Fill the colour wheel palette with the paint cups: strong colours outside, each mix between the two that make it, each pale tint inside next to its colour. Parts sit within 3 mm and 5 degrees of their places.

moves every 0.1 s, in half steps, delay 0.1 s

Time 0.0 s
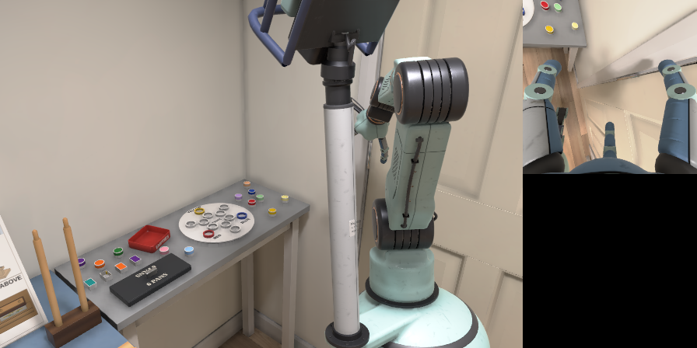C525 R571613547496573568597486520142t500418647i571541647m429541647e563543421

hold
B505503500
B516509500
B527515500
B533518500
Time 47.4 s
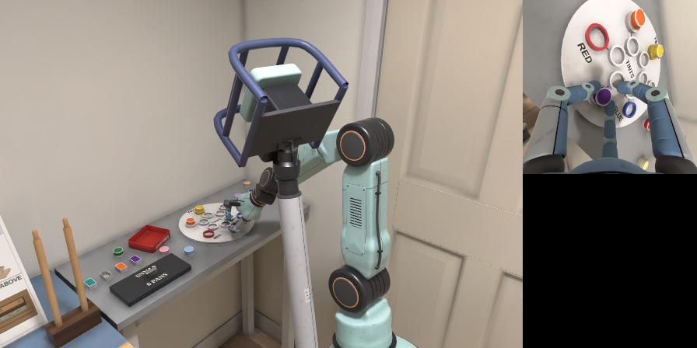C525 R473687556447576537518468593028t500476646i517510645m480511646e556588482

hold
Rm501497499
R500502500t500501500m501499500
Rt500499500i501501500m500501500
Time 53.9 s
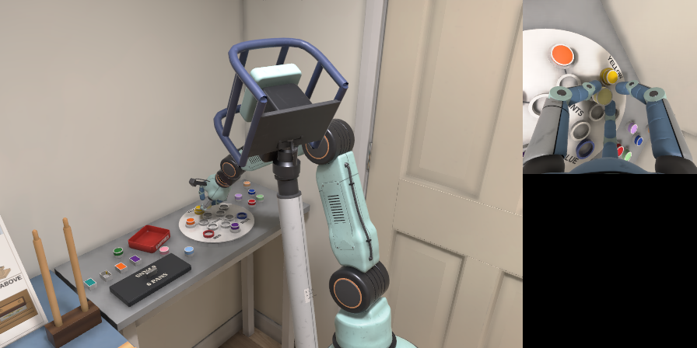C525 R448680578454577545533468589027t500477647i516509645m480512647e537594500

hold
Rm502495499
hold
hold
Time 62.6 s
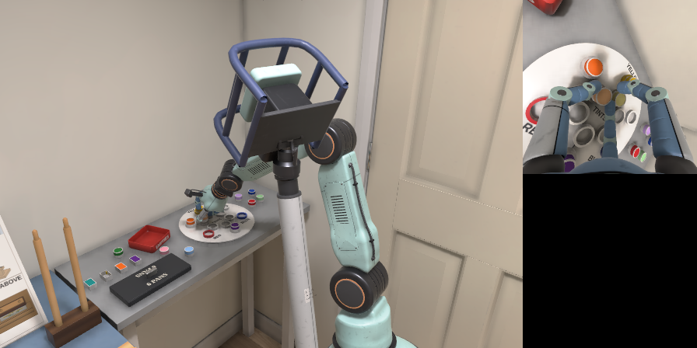C525 R446684567454577545535468588028t500477647i518510645m479512647e538593498

R500510500
R500506500
hold
hold
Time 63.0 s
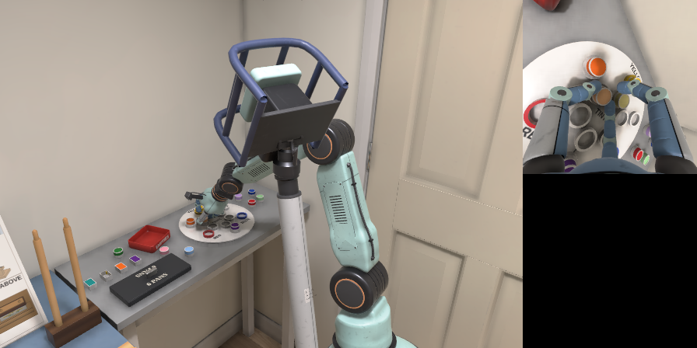C525 R446686567454577545535468588029t500477647i518510645m479512647e537593498

hold
R500500500t500502499m502498499
R500502500t500500501m501500500
Rt500498500i502501500m498501500
R500498500t500496500i504502500m496502500
R500496500t500489499i510506500m490505499
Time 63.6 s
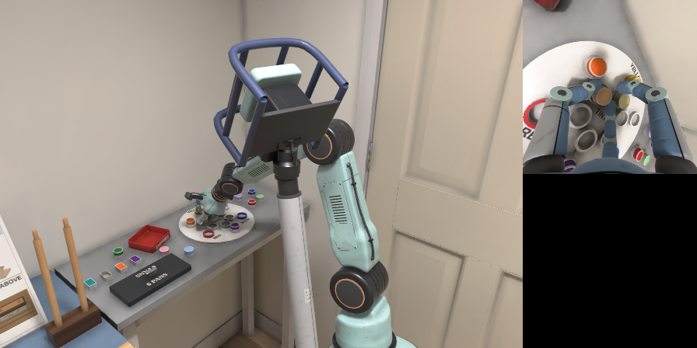C525 R446687567454577545535468588029t500477647i518510645m479513647e537593498

R500490500t500483499i515509501m485508499
R498478496t500487500i513508501m489506500
R494466487i509505501
R481466462500496500500
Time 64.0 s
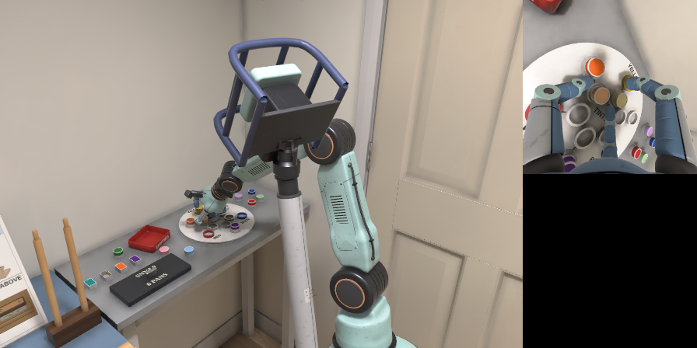C525 R446684567454577545535468588060t500461646i531518646m466519646e538593498

R465472438500492500500
R455482421499488497500
R450492410499486497500
R446498408498486499500
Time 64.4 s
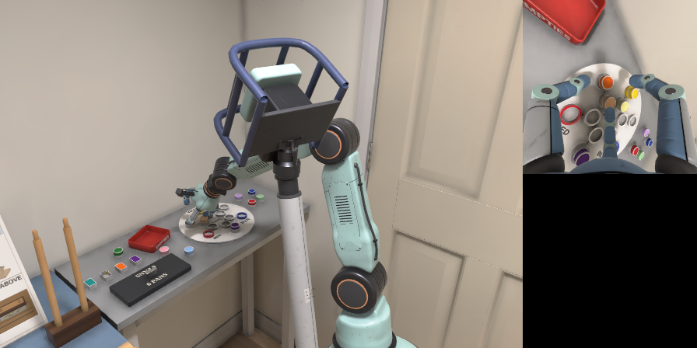C525 R441678558453577544531468589065t500459647i535520647m465520647e540592495

R446502405498484499500
R450506410498484499500
R454510418498484499500
R463516435498486499500
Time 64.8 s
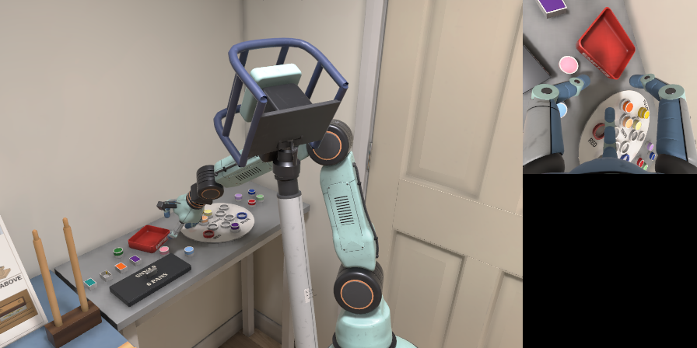C525 R428678535449578538519468593065t500459647i535520647m465520647e537592494

R475520456498488499500
R487520475498492499500
R495518490
R498514496
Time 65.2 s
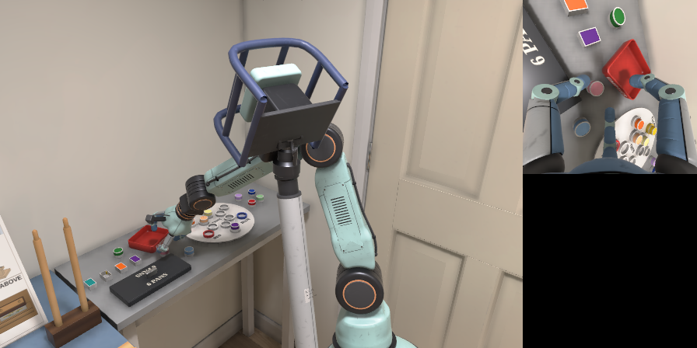C525 R422682524447579533511468594065t500459647i535520647m465520647e533593494

R498508499500498500500
R500504500
hold
hold
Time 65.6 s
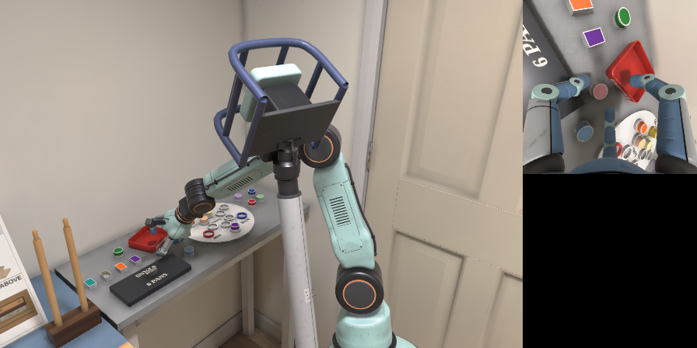C525 R422684524447579532510468594065t500459647i535520647m465520647e532594494

hold
R495512504t500512500i490494500m510494500
R492524505m511494500
R492524505t500513500i490494500m511494500
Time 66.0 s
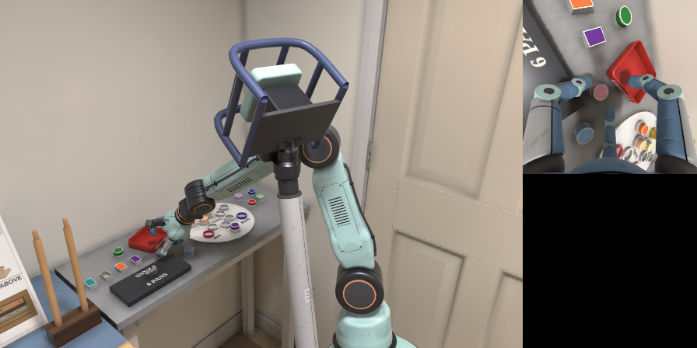C525 R421686524447579532510468594055t500465647i531518647m469518647e531594495

R496516502t500508500i490494500m510494500
Rt500504499i495497499m505497499
R500504500t500505500i496498500m504498500
Rt500503499i497499499m503498499
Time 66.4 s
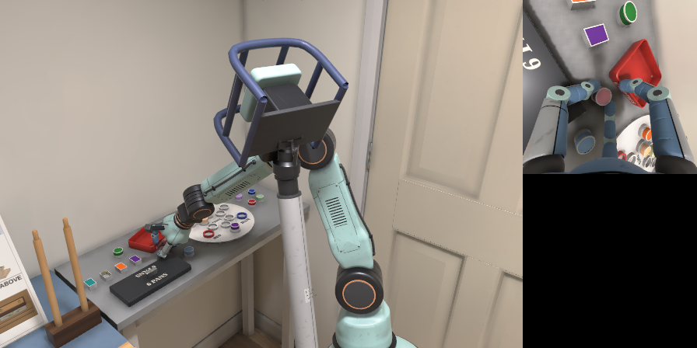C525 R421689525447579532510468594033t500475647i521512646m479512647e528595495

Rt500504499i496498499m504497498
Rt500504499i496498499m505496498
R500498500
R500484500
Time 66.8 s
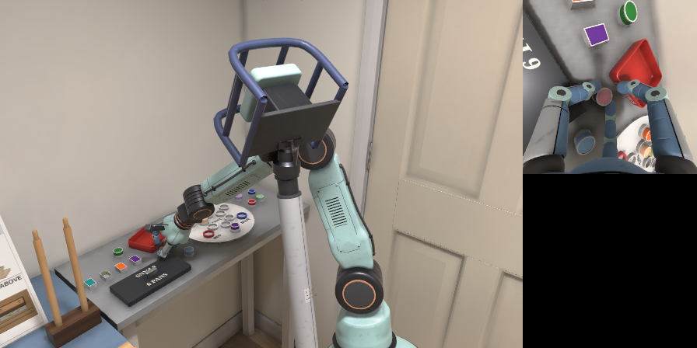C525 R421689525447579532510468594028t500477647i517510646m481513646e528595495

R503468502
R517452515499504502500
R533444534499508502500
R554456554500512500500
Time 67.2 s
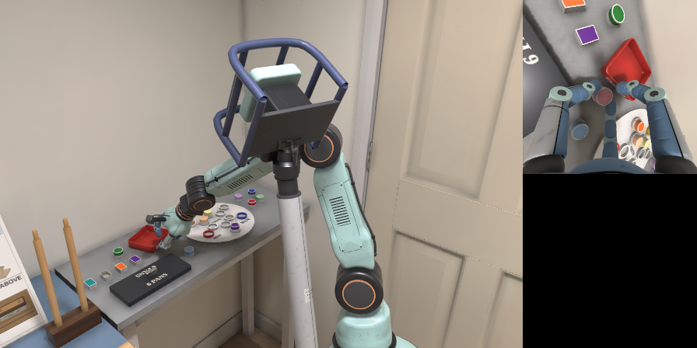C525 R423681527447578533512469594027t500477647i516510645m481513646e532594495

R567474570498514499500
R577488578498514499500
R577496581500516500500t500504498m503495498
R577502578501516498500
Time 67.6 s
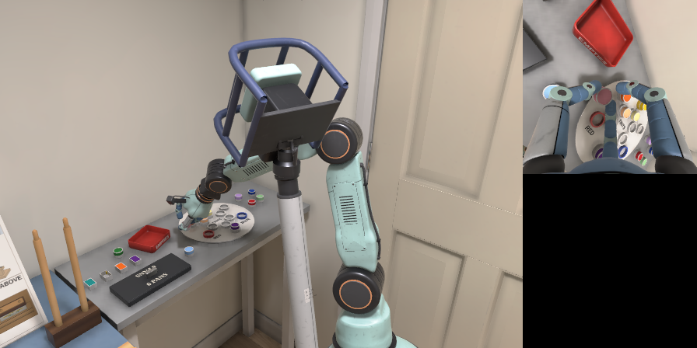C525 R436676540450579536520470593027t500477647i516510645m481513646e543591493

R571506575501516498500
R558510559500514500500
R542514542500512500500
R525516527
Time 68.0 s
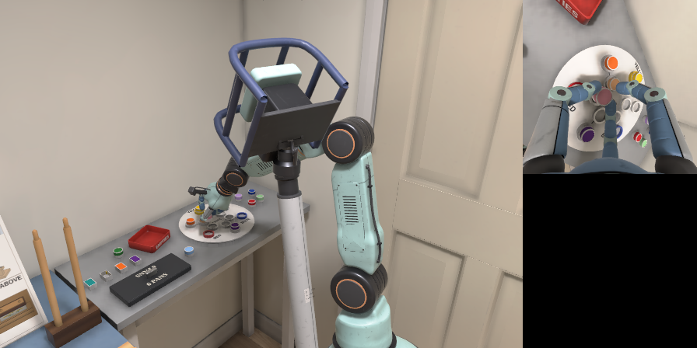C525 R452677557455579542532470590027t500477646i516510645m481513646e548590491

R512516515501504498500
R504512505
R500508500
R500504500
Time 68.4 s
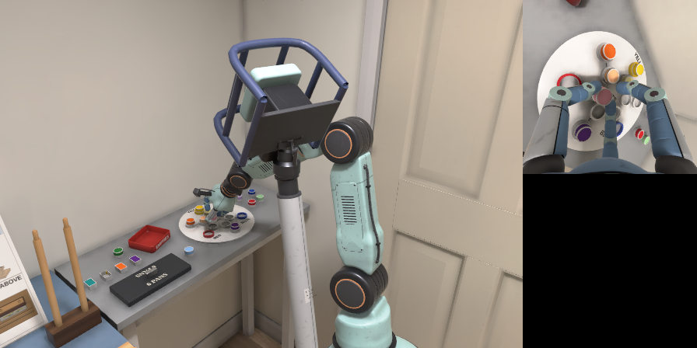C525 R455680560456579544534469589027t500477646i516510645m481513646e547590492

hold
hold
R498506499
R498514499
R498520499
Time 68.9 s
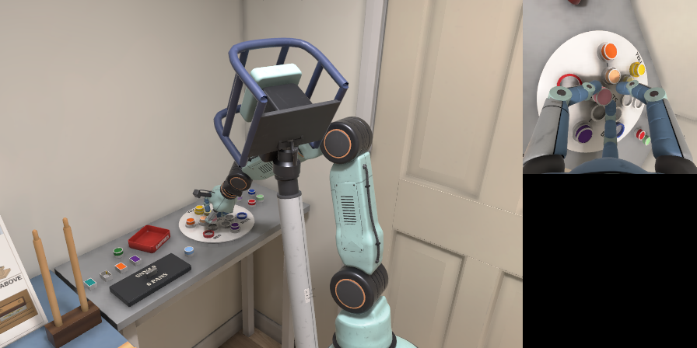C525 R455682560456579544534469589027t500477646i516510645m481513646e547590492

R498520499m502494499
R498516499
R500512500
R502508501
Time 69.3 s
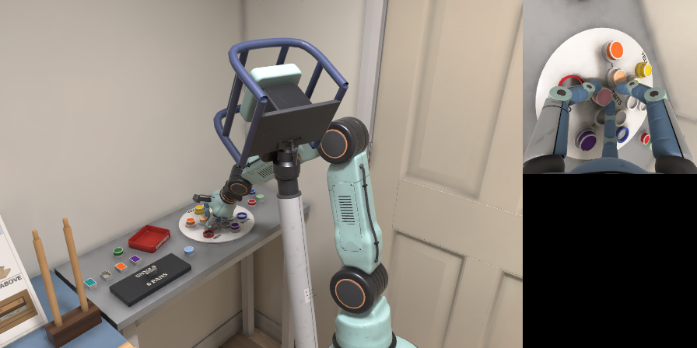C525 R454686560456579544534469589027t500478646i516510645m480512647e545590493

R500508500
hold
hold
hold
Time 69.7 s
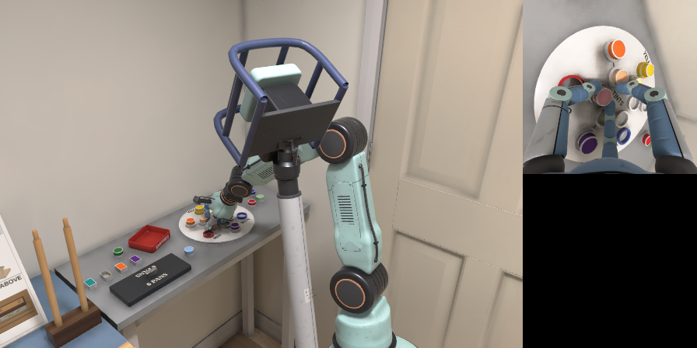C525 R454687560456579544534469589027t500478646i516510645m480512647e544591494

Rt500501500m502498499
R500502500t500501500m501500500
Rt500498500i502501500m498501500
R500498500t500496500i504502500m496502500
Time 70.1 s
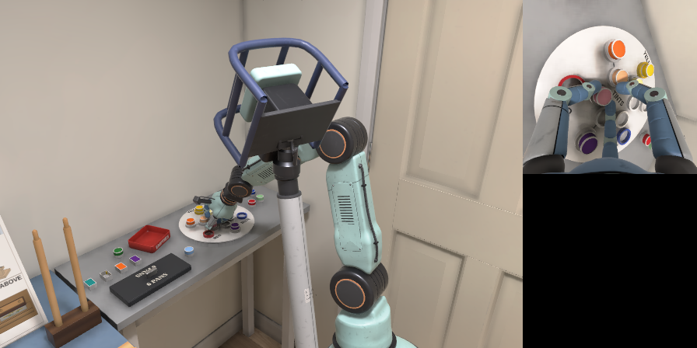C525 R454687560456579544534469589028t500477647i516510645m480513647e544591494

R500496500t500489500i511506501m490504500
R500490500t500483500i517510501m485508499
R495478497t500487500m488506500
R486466492
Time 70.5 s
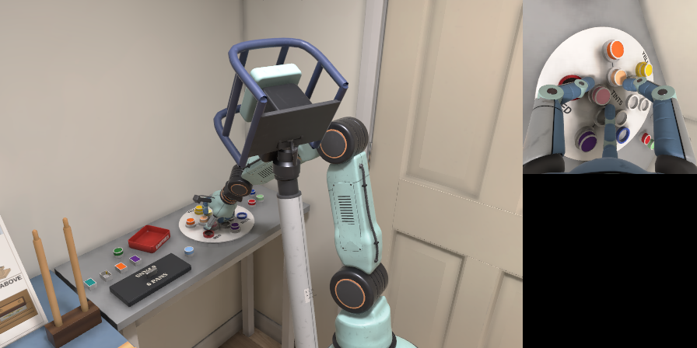C525 R454685560456579544534469589055t500463647i529517646m469519647e545591493

R462464479i504502500m498501500
R435468465500498500500i502501500
R415480455
R408492450501498503500
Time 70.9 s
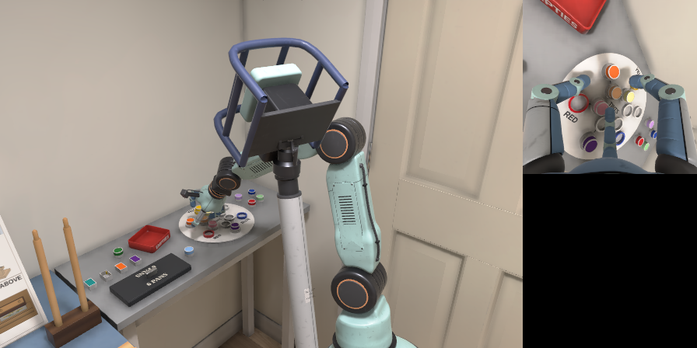C525 R444678554456579543533469589065t500459647i535520646m465521647e544591493

R403498447
R402500446502496501500
R403500447502496501500
R402500446501496503500
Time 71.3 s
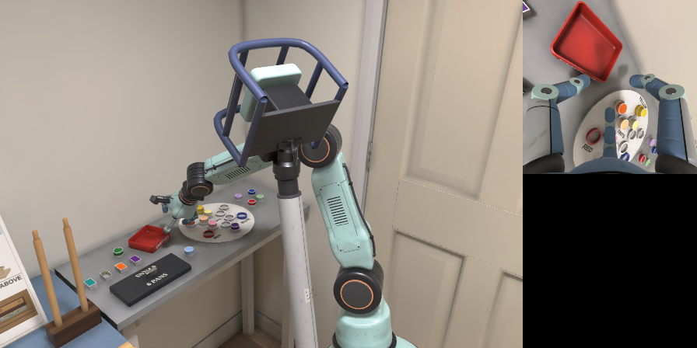C525 R423677543455578543532469589065t500459647i535521646m465521647e531594496

R403500447
R405500448501496503500
R407504449
R413508451501496503500
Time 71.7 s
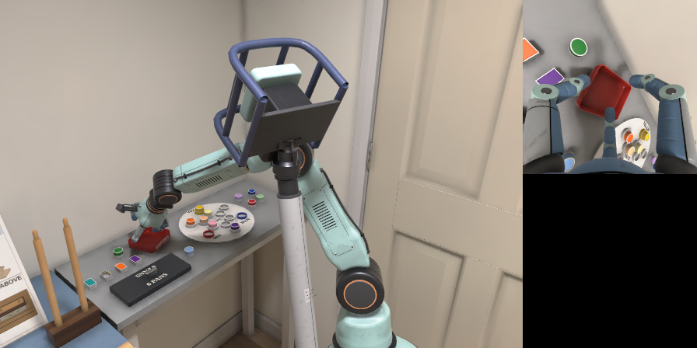C525 R402678531454578543530469590065t500459647i535521646m465521647e515601495

R430516461
R450520474502498501500
R472520485
R488518493
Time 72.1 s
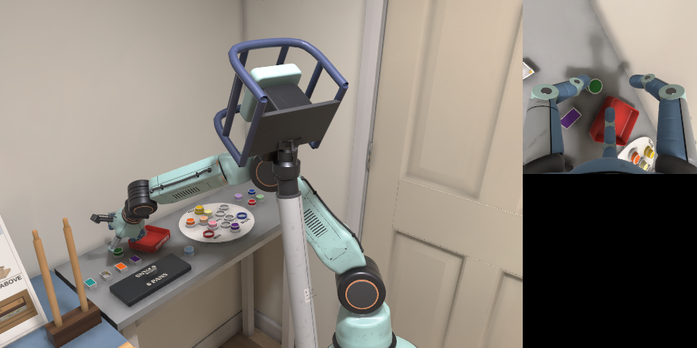C525 R388681523453577543529468590065t500459647i535521646m465521647e502609493

R497512498
R500508500
hold
hold
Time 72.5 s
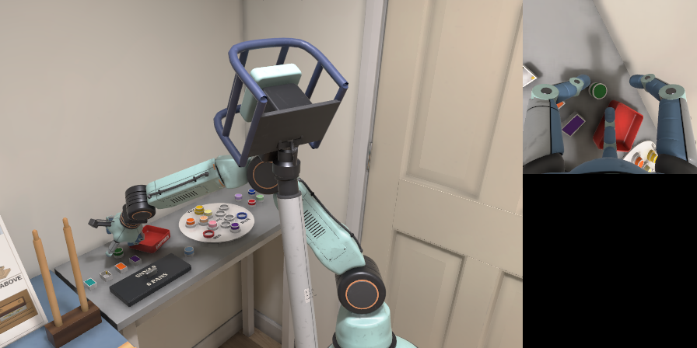C525 R388684523452577543529468590065t500459647i535521646m465521647e501610492

hold
R495514504t500512500i490494500m511494500
R491524506
R492526505t500512500i490494500m511493500
R497518501t500511500i490494500m510494500
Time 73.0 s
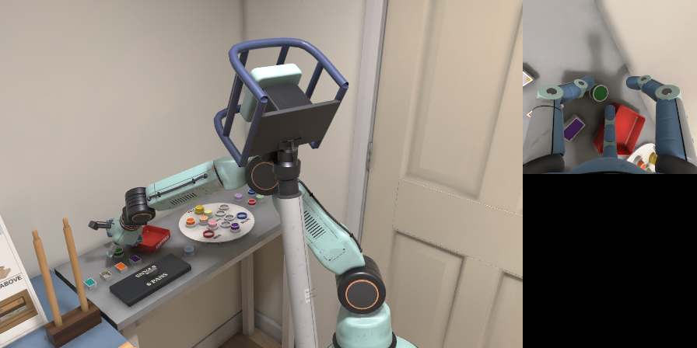C525 R387686524452577543529468590049t500468647i529517647m472517647e499611493

Rt500503499i497498499m504497498
Rt500504499i495497499m505497498
Ri499499500m502499500
Rt500505499i496498499m504497499
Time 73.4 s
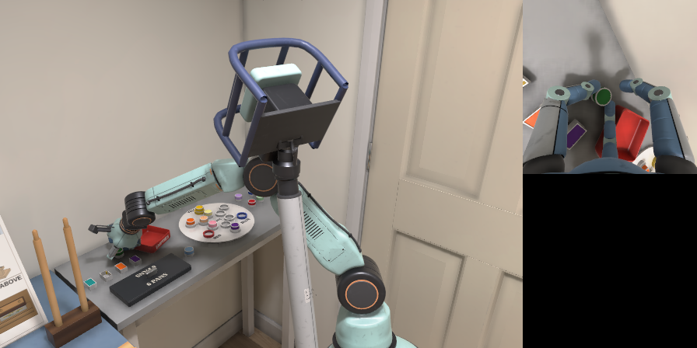C525 R386689524452577543529468590033t500475646i521512646m479512646e498612493

hold
R500498500m504496498
R500488500
R503472502
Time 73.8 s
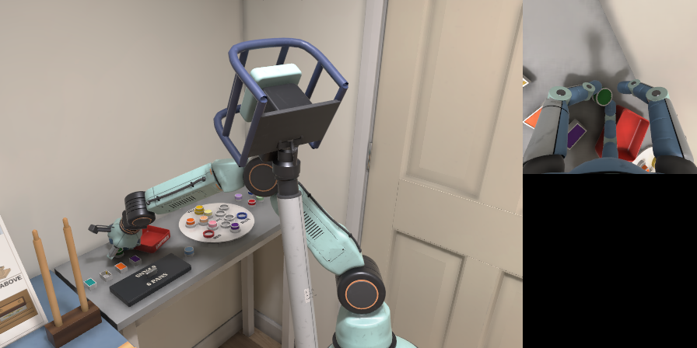C525 R386689524452577543529468590029t500477646i518511645m480512646e498612493

R513456513
R528444527500502500500
R552452546500504500500
R567470563500504500500
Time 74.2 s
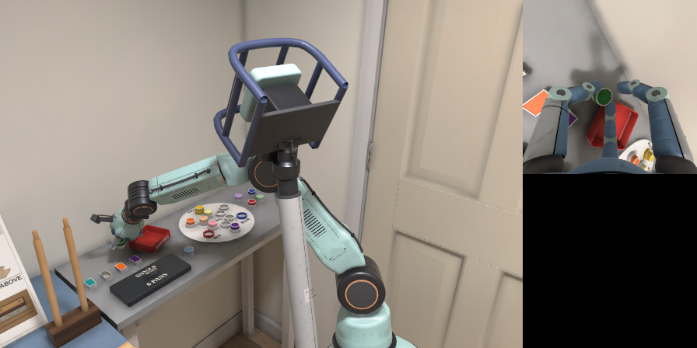C525 R389680527452577543529468590028t500477646i518511645m480512646e503609494

R576486571500504500500
R578496572500506500500
R580498573500506500500
R580500573500506500500
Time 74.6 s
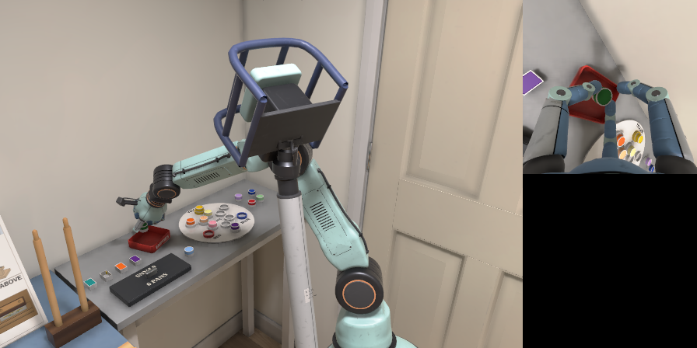C525 R405676541453577544532468589028t500477646i518511645m480512646e516601497

R578500572
R580500573501504498500
R578500572501506498500
R578500572500506500500
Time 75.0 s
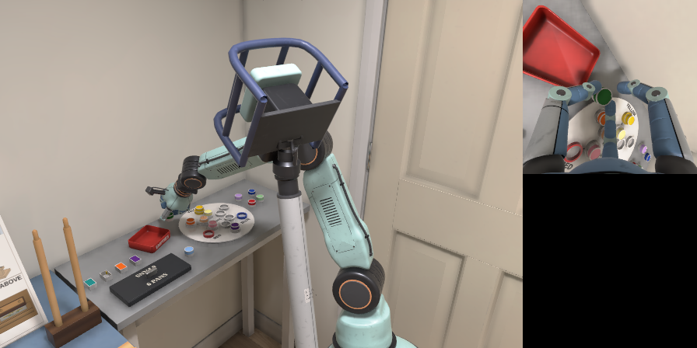C525 R422676557455576546535468588028t500477646i518511645m480512646e527597499

R579500574500506500500
R576500571501506498500
R576500571501506498500
R578500572
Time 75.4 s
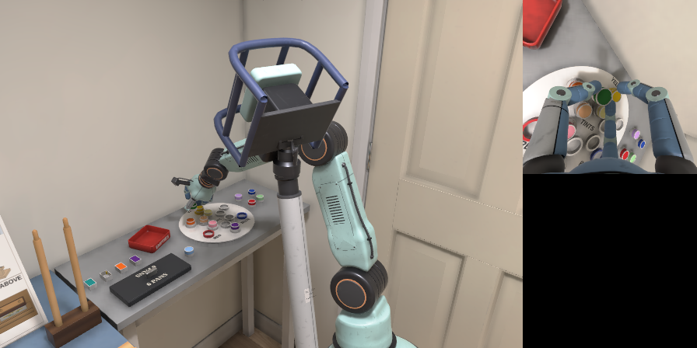C525 R439676573456576548539468587028t500477646i518511645m480512646e534595500

R576502568500504500500m503495499
R569508564500506500500
R554512550501506498500
R539514536
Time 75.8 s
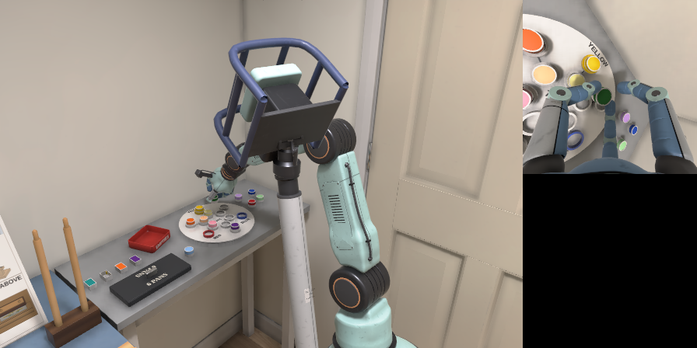C525 R455677588458576549542469585028t500477646i518511645m480512647e538594501

R522516521
R512516512500502500500
R504512505
R502506501
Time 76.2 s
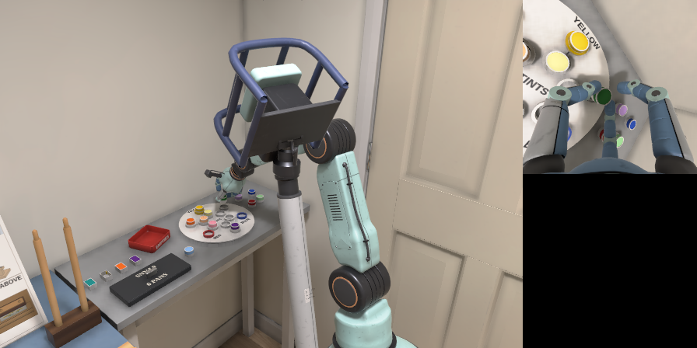C525 R461680593459576550543468584028t500477646i518511645m480512647e538594502

R500504500
hold
hold
hold
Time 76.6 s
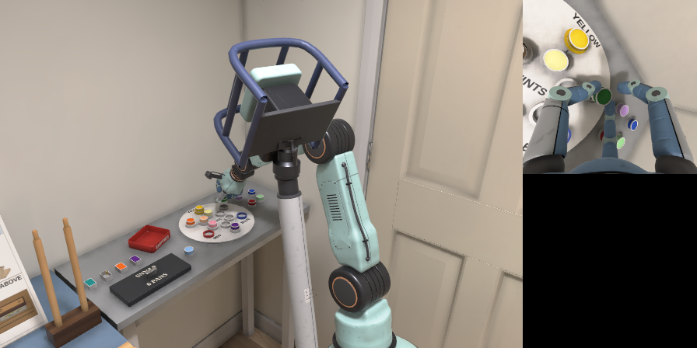C525 R461681593459576550544468584028t500477646i518511645m480512647e538595503

R501506498
R501514498
R501518498
R501518498
R500516500
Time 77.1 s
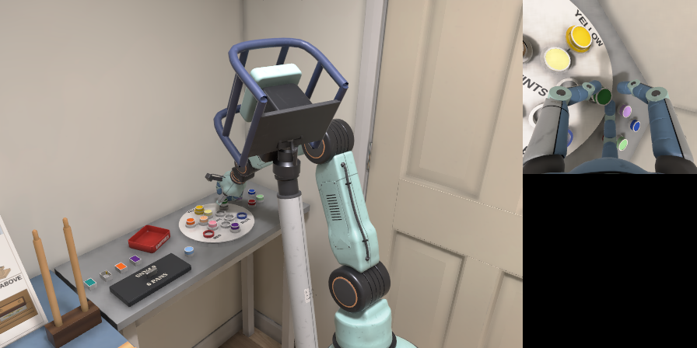C525 R462683593459576550544468584028t500477646i518511645m480512647e537595503

R500512500
R500510500
R500506500
hold
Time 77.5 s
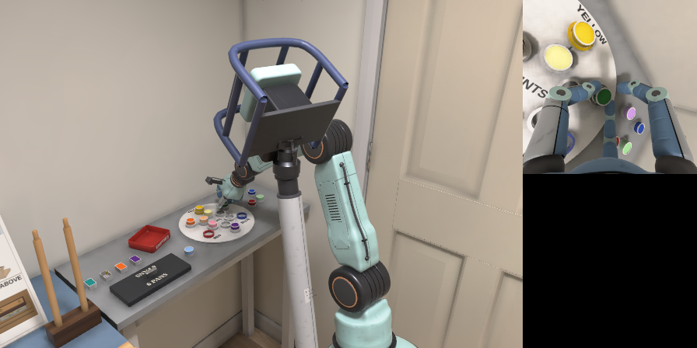C525 R462686593459576550544468584028t500477646i518511645m480512647e537595504

hold
R500500500
hold
Rt500502499m502496498
Rt500501500m501499500
R500502500t500499500i501501500m499501500
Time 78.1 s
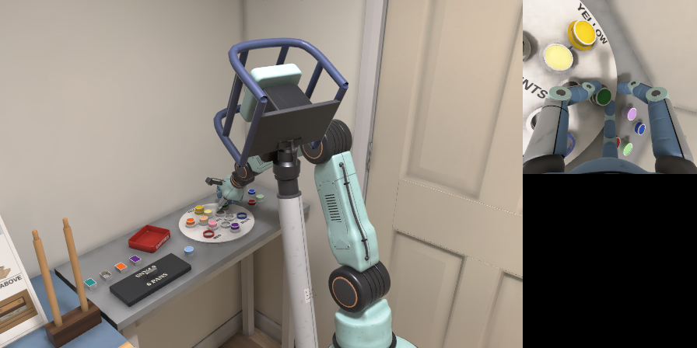C525 R462687593459576550544468584028t500477646i518511645m480512647e536596504

Rt500497500i503502500m497502500
R500498500t500495500i505503500m495502500
R500496500t500483500i515508501m485508500
R500490500i515508501
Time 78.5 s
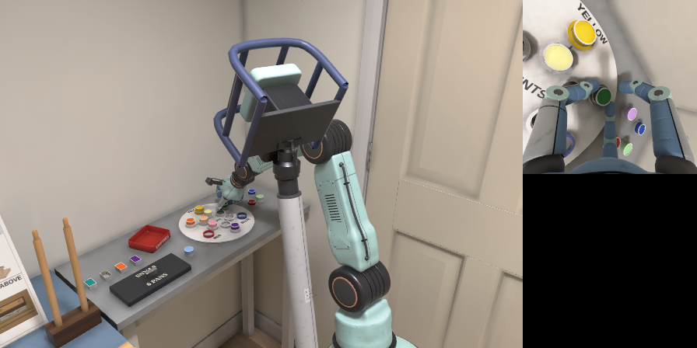C525 R461686593459576550544468584037t500472647i521513645m476514647e536596504

R504478500t500490500
R512464503i506503501
R539462510498504499500
R567468518497510498500
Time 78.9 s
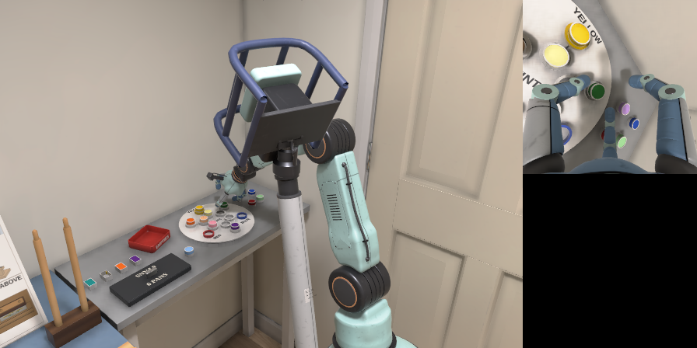C525 R464681594459576550544468584065t500459647i535520646m464521647e538595503

R588484521497514498500
R591498523498516496500
R577512520498516496500m501499500
R554520515498514496500
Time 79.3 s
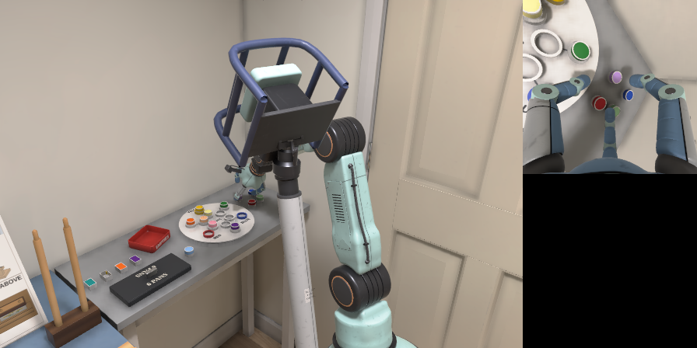C525 R482678598466578552552469580066t500459647i535520647m464521647e543592498

R528522508499510497500
R512520503498506499500
R504516500
R502510501
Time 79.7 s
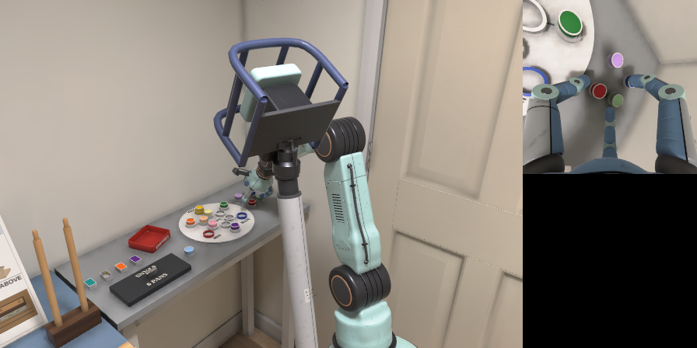C525 R488683600470579553556470577065t500459647i535520647m465520647e543592499

hold
hold
R500500500
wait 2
R497512505t500512500i489494500m511494500
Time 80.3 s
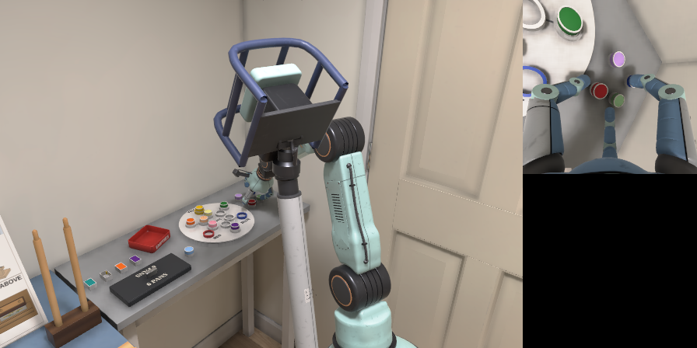C525 R488684600470579553556470577065t500459647i535520647m465520647e543592499

R495524509
R495526509t500512500i489494500m511493500
R498518503m505497499
R500508500t500504499i495497498m506497498
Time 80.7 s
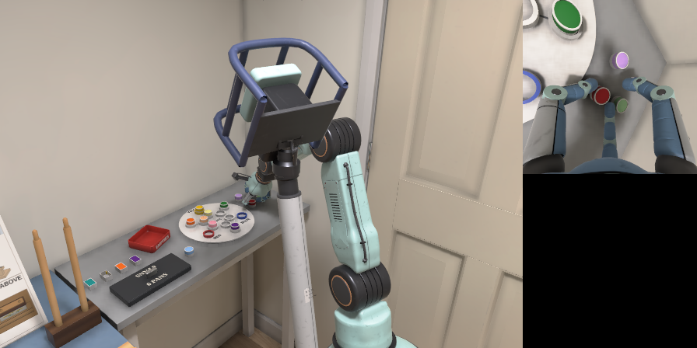C525 R487688601470579553556470577040t500472647i524514647m476514647e542594502

Rt500505500i496497500m505497500
Rt500505500i496498500m504498500
Rt500499500m499500500
Rt500502499i498499499m503497498
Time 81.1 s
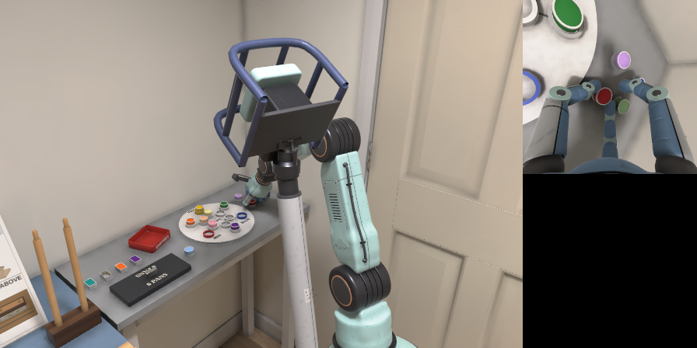C525 R487689601470579553556470577031t500476647i520511647m480513647e541594502

Rm504497498
R498488499t500504499i497498499m505497499
R497474498t500504499i498499499m504497499
R492458486500496500500
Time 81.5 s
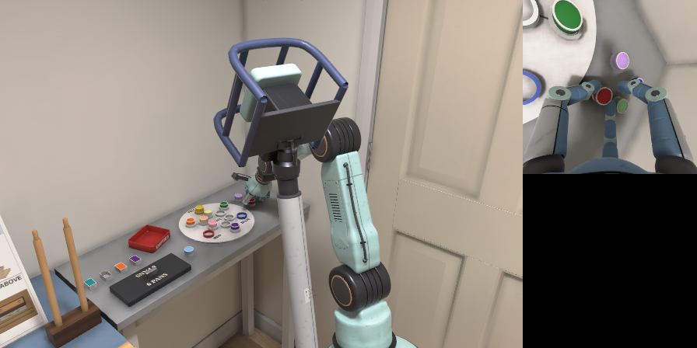C525 R487687601470579553556470577028t500476647i517510646m481512646e542594502

R483448471500492500500
R466452448500490500500
R451466430500488500500
R444482419500486500500
